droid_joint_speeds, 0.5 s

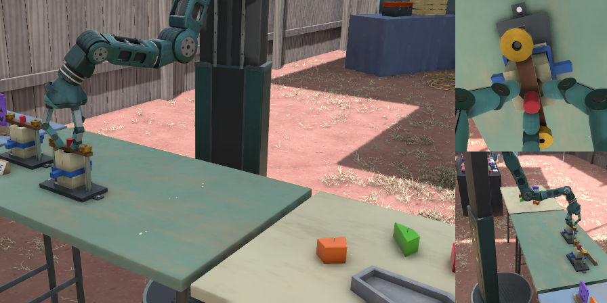R joints 25 17 84 -22 -68 -145, 479 -227 131, 0 0 -100, -54 84 0, 29, tips 0 -22 152, 20 11 152, -20 12 152. Torso joints 825. Base. Camera 1579 560 555, -90 -30 -32, -33 95 2

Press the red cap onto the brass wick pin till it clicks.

[0.02, -0.03, 0.07, 0.02, -0.03, -0.04, 0.81, 0.000, 0.000, 0.000, 0.000, 0.000, 0.000, 0.000, 0.000, 0.000, 0.000, 0.000, 0.000, 0.000]
